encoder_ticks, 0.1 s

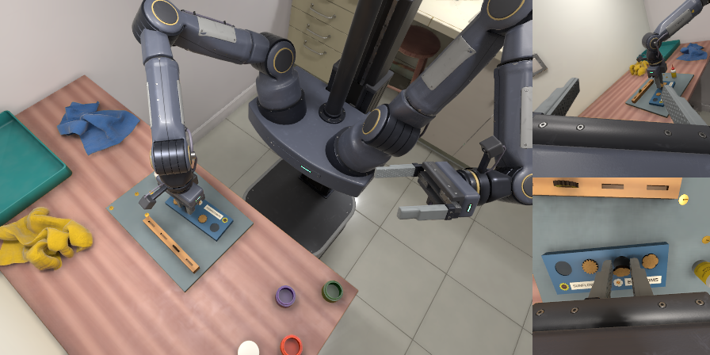R joints 12 55 45 88 120 -70 46, 521 -89 57, 4 0 -100, 11 -99 0, 23. L joints 27 -18 -27 124 63 88 32, 313 292 349, 70 -72 -7, -67 -61 -44, 110. Torso joints 484. Base. Camera 681 280 841, -41 -30 -86, -66 75 5
2187,2669,2559,3044,3414,1249,2576,23,2357,1844,1738,3457,2767,3048,2408,110,484,0,0,2048

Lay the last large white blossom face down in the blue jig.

2188,2669,2557,3045,3412,1252,2579,21,2357,1844,1738,3457,2767,3048,2408,110,484,0,0,2048
